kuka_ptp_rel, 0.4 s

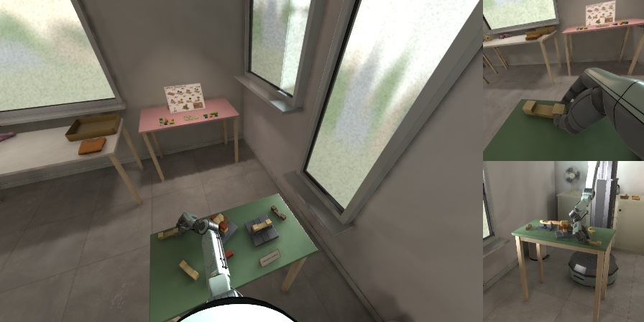R joints -14 15 66 48 -44 -7, 627 309 780, -13 67 -73, 98 20 1, 7, tips 19 34 148, 21 72 150, 7 48 77, -14 45 71. Torso joints 693. Base. Head -4 40. Camera 115 -5 1683, 76 -5 -64, -6 -100 0

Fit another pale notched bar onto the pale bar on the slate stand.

PTP_REL {A1 0.57, A2 -0.30, A3 6.12, A4 -6.61, A5 -6.60, A6 6.37}
GRIP(0.0)
